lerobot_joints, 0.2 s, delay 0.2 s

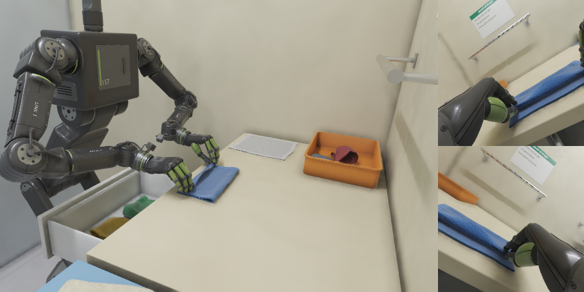R joints 29 42 -82 117 -47 -70 100, 451 -105 844, 66 10 -74, 74 1 67, 0, tips 14 39 125, 24 53 126, 3 53 126, -12 47 122, -28 49 110. L joints 26 42 -80 119 -49 -70 100, 440 102 849, 67 -12 -73, -74 -1 -67, 0, tips 15 -38 125, 20 -53 126, 4 -50 126, -12 -47 122, -28 -49 109. Torso joints 439. Base. Camera 859 -877 1293, -35 87 -34, 92 39 5
{"right_j1.pos": 29.2, "right_j2.pos": 41.6, "right_j3.pos": -81.8, "right_j4.pos": 116.6, "right_j5.pos": -46.6, "right_j6.pos": -70.1, "right_j7.pos": 99.8, "right_grip.pos": 0, "right_thumb_x.pos": 13.7, "right_thumb_y.pos": 39.4, "right_thumb_z.pos": 125.2, "right_index_x.pos": 23.8, "right_index_y.pos": 52.7, "right_index_z.pos": 126.4, "right_middle_x.pos": 3.0, "right_middle_y.pos": 53.3, "right_middle_z.pos": 126.4, "right_ring_x.pos": -12.3, "right_ring_y.pos": 47.2, "right_ring_z.pos": 121.7, "right_little_x.pos": -27.9, "right_little_y.pos": 48.8, "right_little_z.pos": 109.6, "left_j1.pos": 26.1, "left_j2.pos": 42.2, "left_j3.pos": -79.7, "left_j4.pos": 118.7, "left_j5.pos": -48.8, "left_j6.pos": -69.6, "left_j7.pos": 100.0, "left_grip.pos": 0, "left_thumb_x.pos": 15.4, "left_thumb_y.pos": -37.6, "left_thumb_z.pos": 124.9, "left_index_x.pos": 20.4, "left_index_y.pos": -52.8, "left_index_z.pos": 126.3, "left_middle_x.pos": 3.9, "left_middle_y.pos": -50.0, "left_middle_z.pos": 125.8, "left_ring_x.pos": -12.2, "left_ring_y.pos": -47.3, "left_ring_z.pos": 121.7, "left_little_x.pos": -27.9, "left_little_y.pos": -48.9, "left_little_z.pos": 109.3, "t1.pos": 439.3, "forward.pos": 0.0, "left.pos": 0.0, "turn_left.pos": 0.0}

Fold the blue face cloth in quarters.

{"right_j1.pos": 29.7, "right_j2.pos": 41.7, "right_j3.pos": -81.4, "right_j4.pos": 117.3, "right_j5.pos": -45.7, "right_j6.pos": -70.2, "right_j7.pos": 98.9, "right_grip.pos": 14, "right_thumb_x.pos": 15.3, "right_thumb_y.pos": 31.6, "right_thumb_z.pos": 124.5, "right_index_x.pos": 21.5, "right_index_y.pos": 64.6, "right_index_z.pos": 126.6, "right_middle_x.pos": 4.1, "right_middle_y.pos": 62.9, "right_middle_z.pos": 125.3, "right_ring_x.pos": -12.4, "right_ring_y.pos": 62.4, "right_ring_z.pos": 122.2, "right_little_x.pos": -28.4, "right_little_y.pos": 65.2, "right_little_z.pos": 110.1, "left_j1.pos": 26.5, "left_j2.pos": 42.5, "left_j3.pos": -79.2, "left_j4.pos": 119.4, "left_j5.pos": -47.7, "left_j6.pos": -69.6, "left_j7.pos": 99.3, "left_grip.pos": 14, "left_thumb_x.pos": 14.8, "left_thumb_y.pos": -31.6, "left_thumb_z.pos": 124.2, "left_index_x.pos": 21.1, "left_index_y.pos": -64.5, "left_index_z.pos": 126.4, "left_middle_x.pos": 3.7, "left_middle_y.pos": -62.9, "left_middle_z.pos": 124.8, "left_ring_x.pos": -12.8, "left_ring_y.pos": -63.1, "left_ring_z.pos": 122.8, "left_little_x.pos": -28.5, "left_little_y.pos": -62.9, "left_little_z.pos": 109.8, "t1.pos": 439.3, "forward.pos": 0.0, "left.pos": -0.1, "turn_left.pos": 0.0}
